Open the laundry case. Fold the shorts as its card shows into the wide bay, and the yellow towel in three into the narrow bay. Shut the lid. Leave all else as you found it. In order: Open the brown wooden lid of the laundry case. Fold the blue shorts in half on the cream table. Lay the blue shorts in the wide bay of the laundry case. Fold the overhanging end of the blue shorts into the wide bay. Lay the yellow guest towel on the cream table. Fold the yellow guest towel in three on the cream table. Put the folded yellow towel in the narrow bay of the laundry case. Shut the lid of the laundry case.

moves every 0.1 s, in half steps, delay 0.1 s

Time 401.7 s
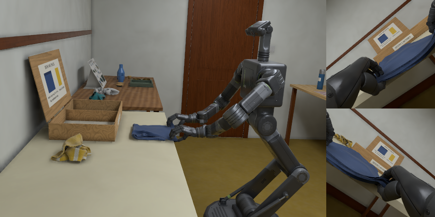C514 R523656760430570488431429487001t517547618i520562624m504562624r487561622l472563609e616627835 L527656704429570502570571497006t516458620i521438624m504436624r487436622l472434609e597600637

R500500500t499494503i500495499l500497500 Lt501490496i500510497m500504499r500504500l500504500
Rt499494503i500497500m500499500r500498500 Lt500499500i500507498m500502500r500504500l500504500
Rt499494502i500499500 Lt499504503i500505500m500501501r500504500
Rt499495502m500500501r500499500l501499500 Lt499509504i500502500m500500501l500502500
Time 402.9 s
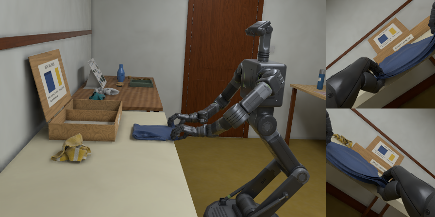C514 R524656760431571487430429488000t516544621i521559625m504559624r487557622l473559609e616626836 L528655704429570503570571497004t516459621i521440625m504439625r487444622l473442609e597600636

R508496501t504528483i499479491m500490496r500498500l500498500 L508498499500500498500t500494498
R506494501t504529483i496478491m501489496l500498500 L508498501t501493498i499508498m501504499
R506494499m501488495r500498500l500498500 L508498501t501492497i500509497r500501500l500501500
R506496499 L508496499t501491497m500504499
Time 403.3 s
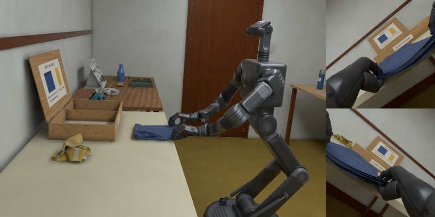C514 R526655760431571488430430488000t517546620i527557625m505560625r487555622l472556609e617626836 L529655704430571503571570497002t516457621i521440625m504440625r487444622l473442609e598600635

R504496499t504529483i493479491m500487495r500498500l500498500 Lt501490496i500510497m500505498
L502498500t501489496i499510497
Rt504529482i494478490 Lt501488495i499511496m500506498r500501500l500501500
Rt504529482i496477489m501488495r500499500l500499500 Lt501490496i499510496m500505498
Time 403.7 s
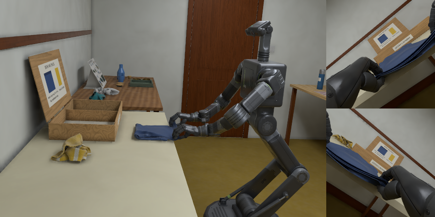C514 R526654760431571487430430488000t516546621i523558625m504557625r487553622l472554609e617626836 L530655704430571503571570497001t516457621i521441625m504441625r487445622l473443609e598600635

Ri497476489 Li500511496r500501500l500501500
Lm501505498r500501500
Rt504530482
Rt505530482
hold
Ri498475489r500499500l500499500
hold
R500496502 L500496500
R500486500500500498500t505531481m500488494 L500486500500500498500e496488497
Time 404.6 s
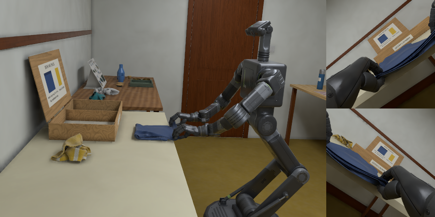C514 R526654760431571488430430488000t516546621i523559626m505557625r487551622l472553609e617626836 L530655704430571503571570497001t516457621i522441625m504441625r487446622l473444609e598599635

R500476500499500496500 L500476500499500496500e493480495
R500472500501500494500 L500472500499500496500
R500474500i497474488m501488494r500499500l500499500 L500472500501500496500
R500474500501500496500 L498472502501500496500
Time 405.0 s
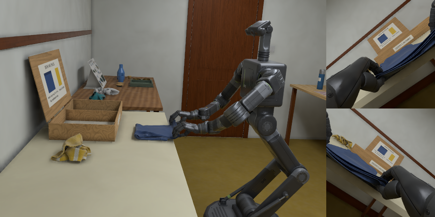C514 R526650760433573488428432487000t516547621i523559626m503556625r487551622l472553609e615624838 L530651704431573502573569497001t516457621i522441625m504441625r487446622l473444609e597596633

R500472500501500496500 L498472500499500496500
R498472500499500496500 L500472500499500496500
R500472500499500496500 L500472500499498494500
R500472502501500496500 L500474500
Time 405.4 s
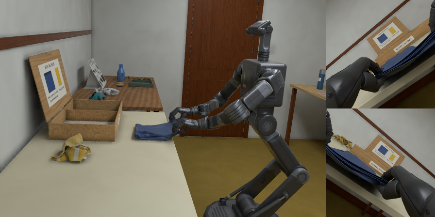C514 R525645760435575488426434487000t515547621i521559626m503556625r487550622l472552609e613623839 L530645704434575503575566498001t516457621i522441625m504441625r487446622l473444609e597593632

R500476502501500496500e483488508 L500476500499500496500e493482495
R500486500e489492506 L500486500
hold
L502498500t501489496
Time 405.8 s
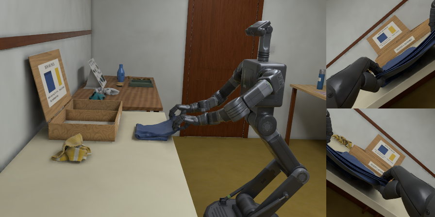C514 R525642760437577489424436487000t515547621i521559626m503556625r487550622l472552609e611621840 L529642704436577502577564497001t516457621i522441625m504441625r487446622l473444609e596590631

hold
Lm500506498l500501500
hold
hold
Lr500501500
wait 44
R500494500500500498500 L500494500
R490474499501500492500 L490474499501500492500
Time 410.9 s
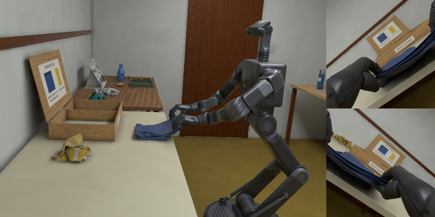C514 R525642760437577489424436487000t515547621i521559626m503556625r487550622l472552609e611621840 L529642704436577502577564497001t516457622i522441625m504441625r487447622l473445609e596590631

R480450499502500486500 L480452499500500484500
R474438500504500481500 L473438498500500482500t501487494i498512496m500506497e485444492
R474440500503500479500 L473438498499500480500t501489495i499511496
R475438497503500479500 L474438500499500480500
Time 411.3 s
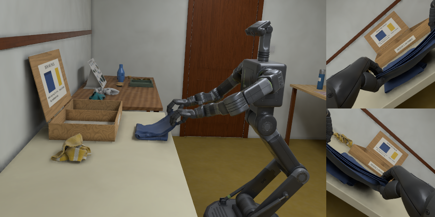C514 R520631760447584490417446486000t515547621i521559626m503556625r487550622l472552609e601615839 L525631704446584502584554497000t516457622i521441625m504442625r487447622l473445609e593580629

R475438497504500481500e442458490 L475440497499500480500t501487495i499512496
R473440498504498481500 L473440498499500480500t501488495i499511496m500505498
R469444498505498479500 L469442496499500480500
R465446497505498479500 L466446499497502478500t501486494i499512495m501506498l500501500e485442508
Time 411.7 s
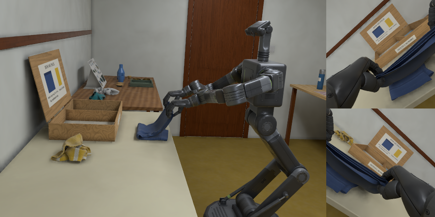C514 R515620759460591493410459483000t515547621i521559626m503556625r487550622l472552609e590607836 L519620703459591502591541497000t516457622i521442625m503442625r487447622l473445609e591570629

R461448497503496479500 L461450497497504478500i499512496e484440514
R462452499503496477500 L461452497499506478500t502482492i499515495
R462452499503496479500 L463454497499504478500t502478489i499517493m500508496
R461452497505496479500 L463452497499504478500t503474486i498519492m500509496r500501500
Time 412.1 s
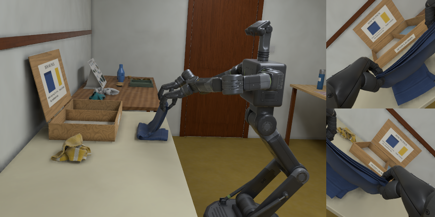C514 R507611759474597495406474480000t515547621i521559626m503556625r487550622l472552609e580597831 L511611702474597501596526494000t517457622i522442626m504443625r487447622l473446609e588559632

R461454497505496479500 L461452497499504480500t503470483i498521490m500511495l500501500
R461452497505496479500 L461452497499504480500t505467480i499523489m501511495
R464456499504496481500 L465456497497504480500i500524489r500501500
R478468499502498488500 L478468499498504486500t504467480m501510495
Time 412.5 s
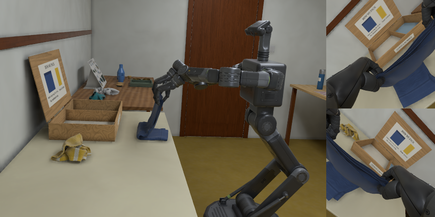C514 R499602758489599498403489476000t515547621i521559626m503556625r487550622l472552609e572588823 L503602702489599501599511491000t517456622i522442626m504445624r487448622l473447609e584552638

Lt502473485i498521491m501508496r500501500l500501500
R504496499500500500500 L504498499500500500500t501480491i498517494m501506498
Lt501487495i501514496m501504499r500501500
hold
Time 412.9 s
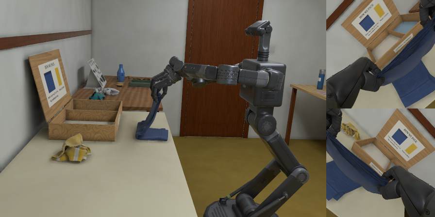C514 R498600758492600498403492476000t515547621i521559626m503556625r487550622l472552609e571586822 L502600702491600501599509490000t517457622i519441626m504446625r487449622l473448609e584551639

Lt500485494i501515495m500505498r500501500l500501500
Lr500501500
hold
hold
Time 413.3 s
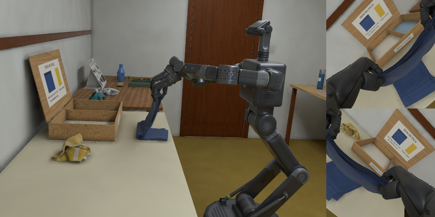C514 R498600758492600498403491476000t515547621i521559626m503556625r487550622l472552609e571586822 L502600702491600501599509490000t518457623i522442627m504447625r487450622l473448609e584551639

B501500500
B506500500
B513500500
B521499500
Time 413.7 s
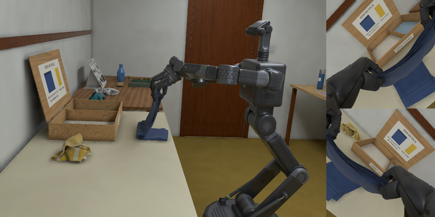C514 R497600758491600498403491476000t515547621i521559626m503556625r487550622l472552609e568586822 L501600702491600501599509490000t518457623i522442627m504447625r487451622l473448609e581551639

B528499500
B534499500
B540499499
B545498499
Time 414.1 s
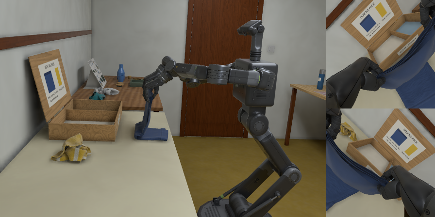C514 R482600757492600498403491476000t515547621i521559626m503556625r487550622l472552609e554586821 L486600701491600501599509490000t518457623i522442627m504447625r487451622l473448609e567551638

B549498500
B553498500
B558498499
B559498499
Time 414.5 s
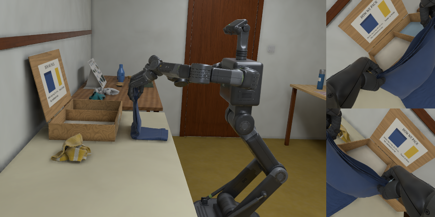C514 R459600757492600498403491476000t515547621i521559626m503556625r487550622l472552609e532586820 L463600701491600501599509490000t518457623i522442627m504447625r487451622l473448609e544551638

B560498500
B560498500
B559498499
B558498499
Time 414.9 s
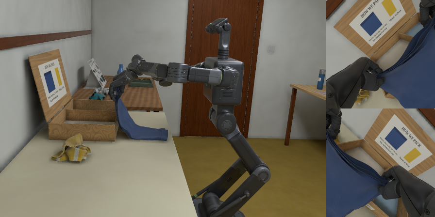C514 R433600756492600498403491476000t515547621i521559626m503556625r487550622l472552609e506586820 L437600700491600501599509490000t518457623i522442627m504447625r487451622l473448609e518551636

B555498500
B552498500
B549498499
B544499499
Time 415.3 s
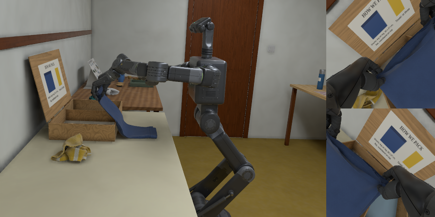C514 R411600755492600498403492477000t515547621i521559626m503556625r487550622l472552609e484586819 L414600699491600501599509489000t518457623i522442627m504447625r487451622l473448609e496551636

B538499500
B532499500
B525499500
B518499500
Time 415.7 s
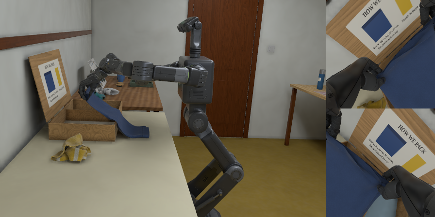C514 R396600755492600498403492477000t515547621i521559626m503556625r487550622l472552609e469586818 L400600699491600501599509489000t518457623i522442627m504447625r487451622l473448609e481551635

B510500500
hold
hold
B500500500
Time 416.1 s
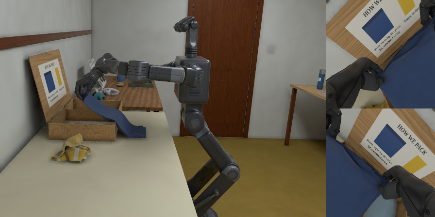C514 R394600755492600498403491477000t515547621i521559626m503556625r487550622l472552609e467586818 L398600698491600501599509489000t518457623i522442627m504447625r487451622l473448609e479551635

hold
hold
hold
hold
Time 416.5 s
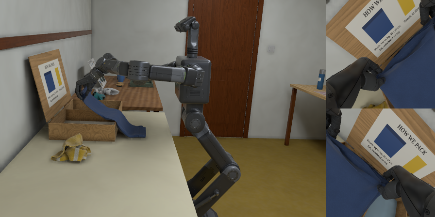C514 R394601755492600498403492477000t515547621i521559626m503556625r487550622l472552609e467586818 L397600698491600501599509489000t518457623i522442627m504447625r487451622l473448609e478551635

hold
hold
hold
hold
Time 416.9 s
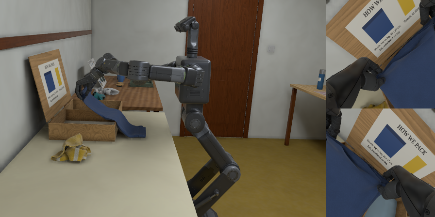C514 R394600755492600498403491477000t515547621i521559626m503556625r487550622l472552609e467586818 L398600698491600501599509489000t518457623i522442627m504447625r487451622l473448609e479551635

hold
hold
hold
hold
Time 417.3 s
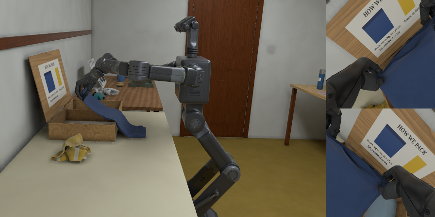C514 R394600755492600498403491477000t515547621i521559626m503556625r487550622l472552609e467586818 L397600698491600501599509489000t518457623i522442627m504447625r487451622l473448609e479551635

hold
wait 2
B501500500
B509500500
B519500500
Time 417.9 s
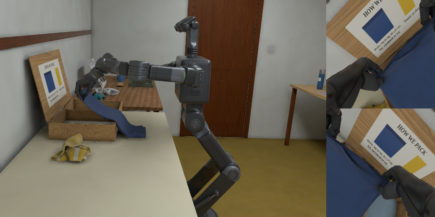C514 R394600755492600498403491477000t515547621i521559626m503556625r487550622l472552609e465586818 L397600698491600501599509489000t518457623i522442627m504447625r487451622l473448609e477551635

B524500500
B520500500
hold
hold
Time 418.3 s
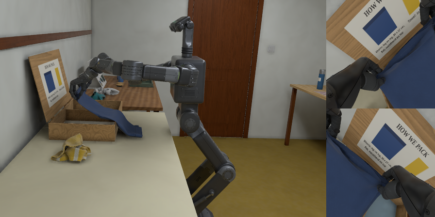C514 R383602754492600498403492477000t515547621i521559626m503556625r487550622l472552609e457586817 L387601698492600501599508489000t518457623i522442627m504447625r487451622l473448609e469551634

hold
hold
hold
hold
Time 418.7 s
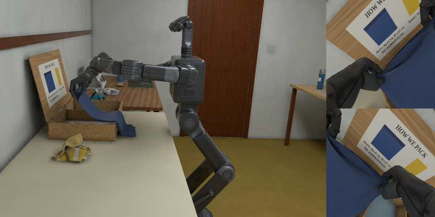C514 R387599754491600498403491477000t515547621i521559626m503556625r487550622l472552609e458586818 L390599698490600501599510489000t518457623i522442627m504447625r487451622l473448609e470551634

hold
hold
hold
hold
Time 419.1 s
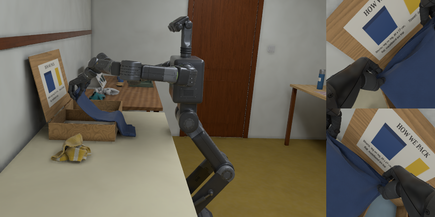C514 R385601754492600498403492477000t515547621i521559626m503556625r487550622l472552609e458586818 L388601698491600501599509489000t518457623i522442627m504447625r487451622l473448609e470551634

hold
hold
hold
hold
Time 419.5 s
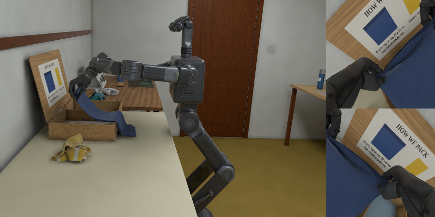C514 R385600754492600498403491477000t515547621i521559626m503556625r487550622l472552609e458586817 L389600698491600501599509489000t518457623i522442627m504447625r487451622l473448609e470551634

R498510498 L498510498
R491522495500498500500 L494522497500502500500
R489530493 L489530495
R487528494500496500500 L487530494500502498500
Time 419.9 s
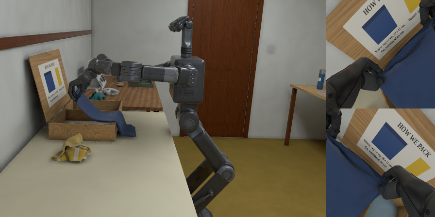C514 R384604753492600498403492476000t515547621i521559626m503556625r487550622l472552609e458588816 L388604697491600501599509489000t518457623i522442627m504447625r487451622l473448609e469554635

R487528496 L487530494
R487528496500496500500 L489528495500502500500
R489530495 L489528495
R489528493500498498500 L489530495500502500500
